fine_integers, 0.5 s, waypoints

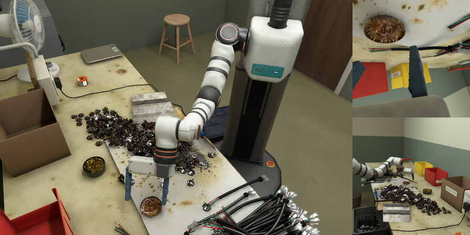R 669 -250 58, 58 8 -81, -14 99 0, 96. Camera 1051 -100 725, -73 -21 -65, -28 96 0
66939,-25032,5812,-1815,25105,583,9600

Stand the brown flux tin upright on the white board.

66563,-24737,2049,-1462,25425,503,9600
